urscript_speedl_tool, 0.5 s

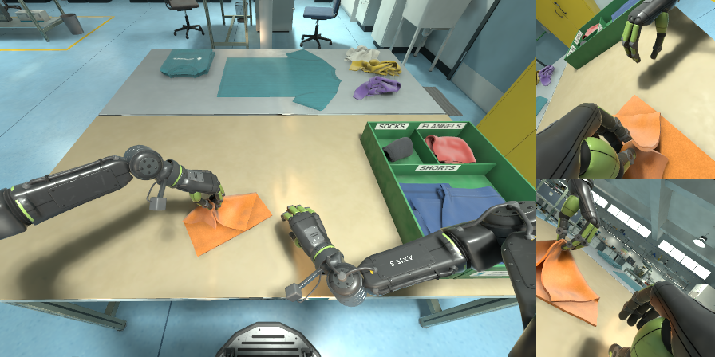R 59 564 299, -24 81 54, -33 -59 74, 33, tips 15 23 125, 21 71 125, 4 70 125, -12 71 122, -28 73 109. L -163 543 353, 0 100 -1, -95 -1 -31, 0, tips 17 -45 121, 21 -60 126, 4 -55 124, -12 -52 122, -27 -53 110. Base. Head 0 50. Camera 1439, 0 77 64, 100 0 0

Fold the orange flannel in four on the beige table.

speedl(in_tool([-0.009, 0.012, -0.020, 0.00, 0.00, 0.00]), a=5) # right
rq_move(167) # right
set_thumb([0.000, 0.000, 0.000]) # right
set_index([0.000, 0.000, 0.000]) # right
set_middle([0.000, 0.000, 0.000]) # right
set_ring([0.000, 0.000, 0.000]) # right
set_little([0.000, 0.000, 0.000]) # right
speedl(in_tool([-0.004, -0.004, -0.028, 0.00, 0.00, 0.00]), a=5) # left
rq_move(255) # left
set_thumb([0.000, 0.000, 0.000]) # left
set_index([0.000, 0.000, 0.000]) # left
set_middle([0.000, 0.000, 0.000]) # left
set_ring([0.000, 0.000, 0.000]) # left
set_little([0.000, 0.000, 0.000]) # left
set_base([0.000, 0.000, 0.000])
set_head([0.00, 0.00])
